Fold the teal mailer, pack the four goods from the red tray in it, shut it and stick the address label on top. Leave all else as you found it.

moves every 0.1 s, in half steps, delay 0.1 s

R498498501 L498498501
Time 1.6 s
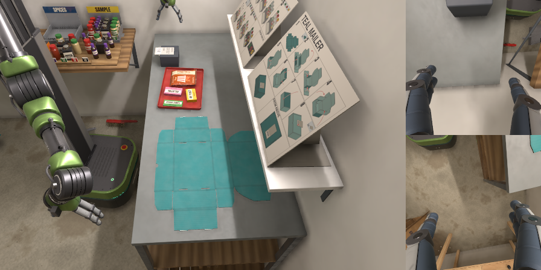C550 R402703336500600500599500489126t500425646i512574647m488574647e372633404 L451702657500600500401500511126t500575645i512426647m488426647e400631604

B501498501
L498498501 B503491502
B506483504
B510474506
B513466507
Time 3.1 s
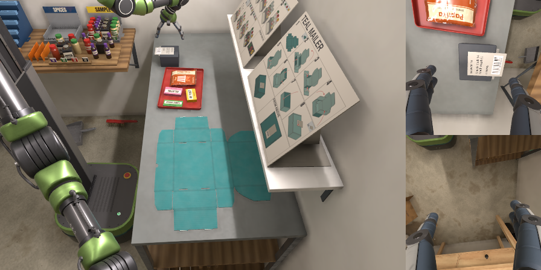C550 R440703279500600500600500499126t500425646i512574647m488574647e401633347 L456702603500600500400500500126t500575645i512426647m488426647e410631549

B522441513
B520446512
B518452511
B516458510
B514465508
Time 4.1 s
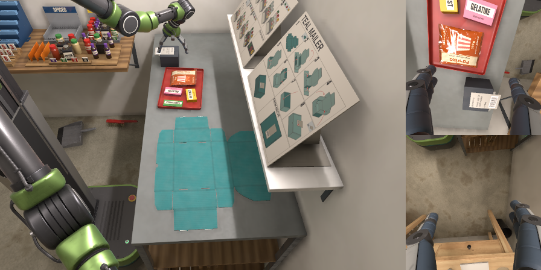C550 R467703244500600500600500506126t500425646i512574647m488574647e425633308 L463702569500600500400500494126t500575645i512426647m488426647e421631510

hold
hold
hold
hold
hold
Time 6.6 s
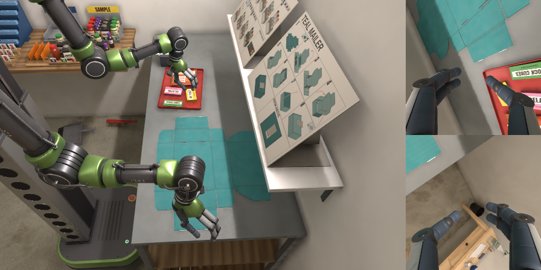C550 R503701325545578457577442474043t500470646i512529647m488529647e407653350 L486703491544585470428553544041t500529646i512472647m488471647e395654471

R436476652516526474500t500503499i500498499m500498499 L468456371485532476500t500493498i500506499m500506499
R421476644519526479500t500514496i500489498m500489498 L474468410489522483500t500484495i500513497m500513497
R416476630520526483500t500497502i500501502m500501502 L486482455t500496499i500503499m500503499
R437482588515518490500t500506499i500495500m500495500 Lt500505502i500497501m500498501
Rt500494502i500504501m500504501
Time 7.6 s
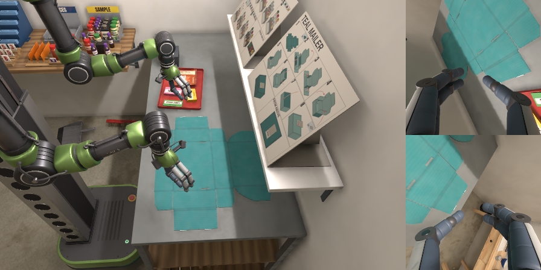C550 R486696360549576457557435450033t500474645i512525646m488525646e386656354 L482696470548576456444565551034t500526645i512475647m488475647e382656465

R495498498 L496498500
L496498500
L495498498
hold
L497498499
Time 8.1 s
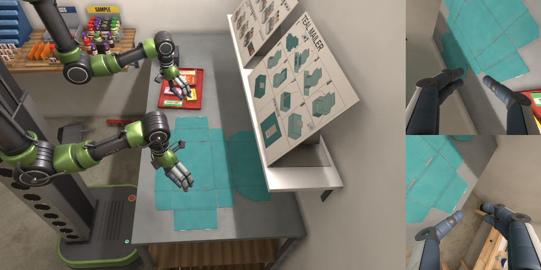C550 R485696360549576457557435450034t500474645i512525646m488525646e385656354 L481696470548576456444565551034t500526645i512475647m488475647e381656465

R497498499
hold
R497502499 L497504499
R497516499e503516501 L497516499e503516501
R497534499e503534501 L497534499e502534499
R497552499e502548499 L497550499e500548500
R500558500e500552500 L500558500e500552500
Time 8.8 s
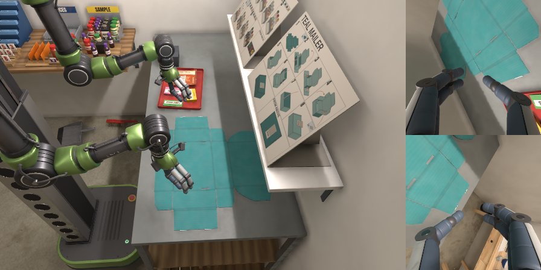C550 R485699360549576457557435450034t500474645i512525646m488525646e385659354 L481700470548576456444565551034t500526645i512475647m488475647e381659464

R500558500e500552500 L500558500e500552500
R498554501e500552500 L497554499e500552500
R497550499e500552500 L497550499e500552500
R497540499e503552501 L497540499e503552501
R497524499e504540500 L497524499e504540500
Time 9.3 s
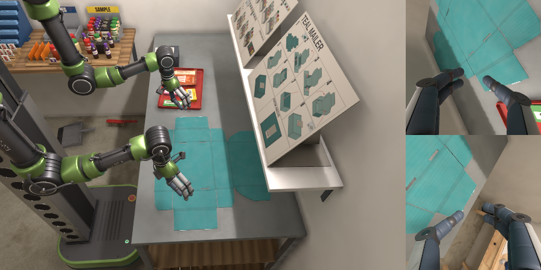C550 R485712360550576457557435450034t500474645i512525646m488525646e385670354 L481712470548576456444565551034t500526645i512475647m488475647e381670464

hold
hold
hold
hold
R490510498500480500500 L470538490
R483520497500458500500 L443578480
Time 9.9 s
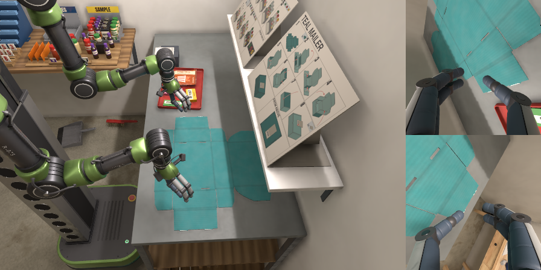C550 R485714360550576457557435450034t500474645i512525646m488525646e385675354 L481714470548576456444565551034t500526645i512475647m488475647e381675464

R477526494500442500500 L418606472
R475526495499438498500 L418606472499498498500
R475526495499438498500 L438590480
R478528496500438500500 L465570489
R480528497500440500500 L489542497
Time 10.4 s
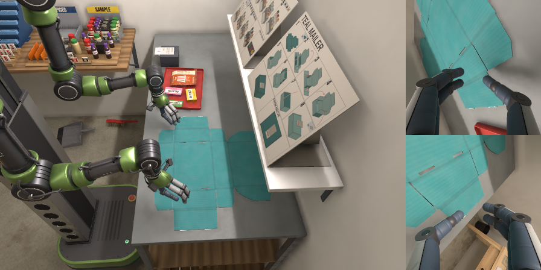C550 R481719360562575479571434476034t500474645i512525646m488525646e375675352 L467734465549575456444566550034t500526645i512475647m488475647e366675461

R480528497500440500500 L497522499
R479528498500438500500 Lt500501500
R478528496500438500500
R478528496500438500500 Lt500504501
R479528495500438500500 Lt500505502
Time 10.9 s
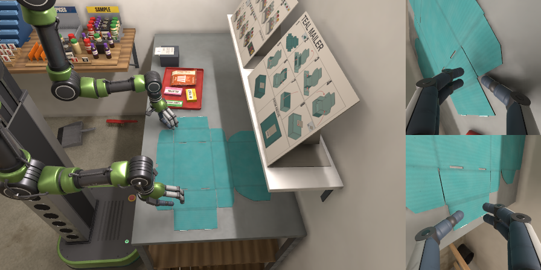C550 R477725360565576510575434511034t500474645i512525646m488525646e368674352 L465739465549575456444566550031t500523644i512475647m488475647e365675461

R480528497500438500500 Lt500506502
R480528497499440498500
R481530498497440499500 Lt500507502
R483532497497442499500
R487536497498454501500 Lt500508502
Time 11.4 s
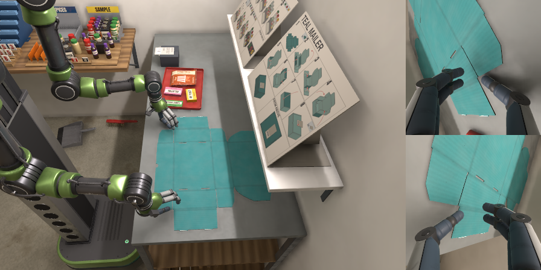C550 R473732359554575538561434543034t500474645i512525646m488525646e368674354 L465739464549575456444566551031t500523645i512475647m488475647e365675461

R490538498500472500500
R496530500500486500500 Lt500509502
hold
R498506501 Lt500510502
hold
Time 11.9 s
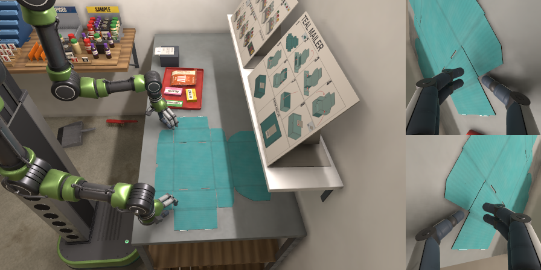C550 R471739359544575549550434556032t500475645i512525646m488525646e371675355 L466739464549575456444566551032t500524645i512475647m488475647e365675461

Lt500511502
Rt500497501
Rt500496501
R499502503t500495501 L496504497t500511502
R497498513 L496502488t500512502
R498496521t500494502 L496500479
R498496521 L496500479t500511501
R497496513 L497500486
